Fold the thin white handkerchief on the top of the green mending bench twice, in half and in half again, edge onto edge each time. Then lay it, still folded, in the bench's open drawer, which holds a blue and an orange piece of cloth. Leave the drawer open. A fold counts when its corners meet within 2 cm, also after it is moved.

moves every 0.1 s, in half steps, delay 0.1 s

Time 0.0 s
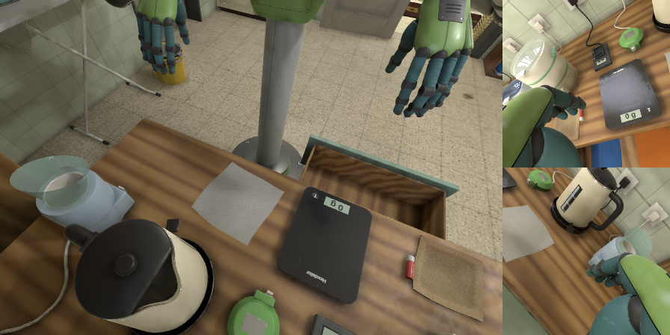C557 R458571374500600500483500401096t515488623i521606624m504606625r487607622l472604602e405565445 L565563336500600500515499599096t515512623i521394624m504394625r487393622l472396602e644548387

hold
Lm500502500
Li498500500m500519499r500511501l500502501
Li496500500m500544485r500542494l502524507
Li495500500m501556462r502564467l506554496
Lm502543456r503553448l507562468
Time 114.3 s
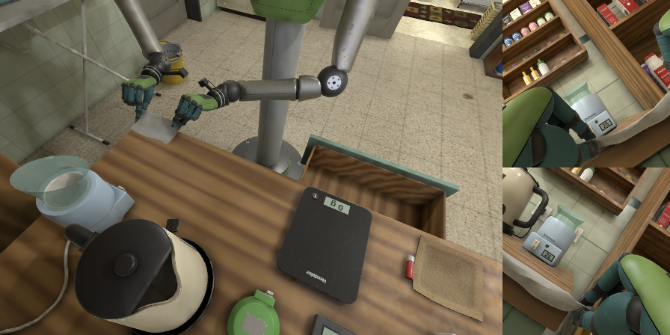C557 R412629385484562423484421441000t515538626i516552626m507544569r490540561l479539555e391556482 L445626373443547433530588536000t514460625i516446626m506455563r490457556l478458551e565610406

Rm500500497l500500498 L497494495
Rm500500497r500501497l500500498 L497496496t502491497i502511496m500500502r500501502l500501501
Rm500500497l500501498 Lt501502499i500500499m500501506r500503503l501501504
Rm500500497r500501498l500501498 L500500498t501511499i498487500m500503508r500501506l500501505
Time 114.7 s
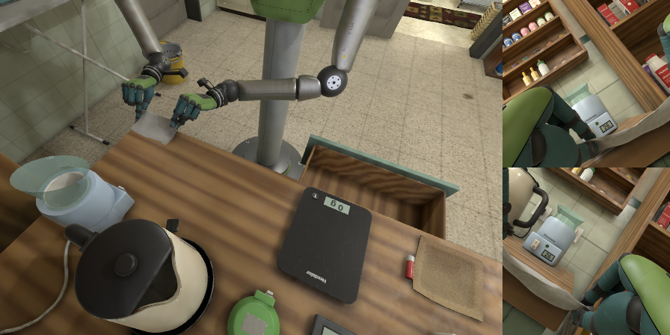C557 R411629385484562423484421441000t515538626i516552626m507544565r490540558l479540553e391556482 L445625372443547433530588536000t514460625i516446626m506456565r490458557l478459552e565610405

Rm500501498r500501498 Lt501513500i499488499m500501508r500502508l501502507
Rl500501499 Lt501512500i499488499m500502504
Rm500501499r499501499 Lt500506500i500495499m500500502r500501505
Rr499502499l500501499 Lt500505500i500499500m500499502r500500502
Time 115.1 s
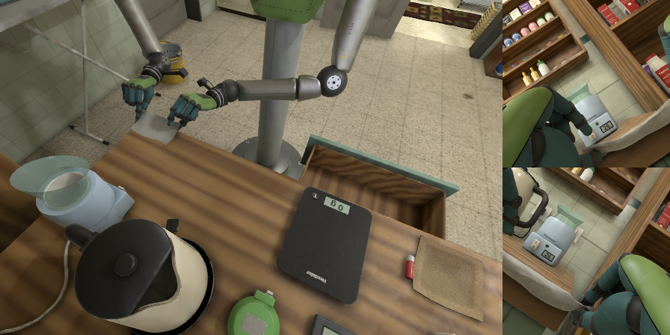C557 R412629385484562423484421441000t515538626i516552626m507545563r490541556l478541551e391556482 L445625372443547433530588535010t515471624i515433625m506458573r490460565l479461559e565610405

Lt500505501i500499501m500499501l500500501
L500502502t500506500i500495500m500499501
L503504504
L505508503
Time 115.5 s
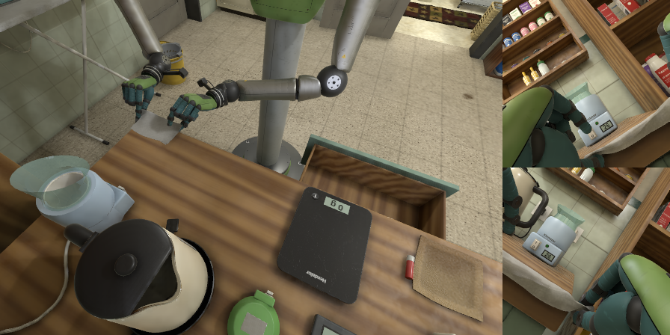C557 R412629385484562423484421441000t515538626i516552626m507545563r490543556l478542551e391556482 L445625372443547433530588536019t515477624i516430625m506457574r490460566l479461560e565610405

L507512503
L516510497
L525506493
L538498488
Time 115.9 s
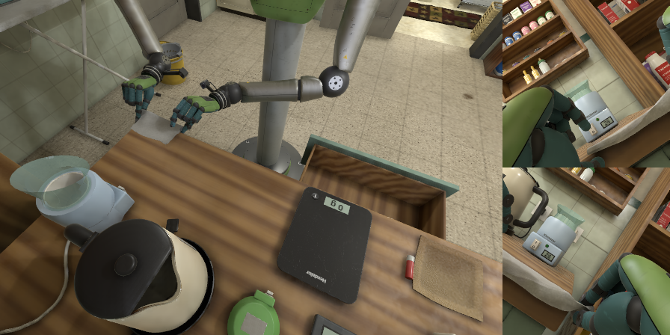C557 R412629385484562423484421441000t515538626i516552626m507545563r490543556l478542551e391556482 L448627372443547433530588535021t515478624i515428625m506457574r490460566l479461560e568611405

L552492483
L563476479504502497500e568490473
L565460478507504492500e577482465
L554454476515512485500e574470456
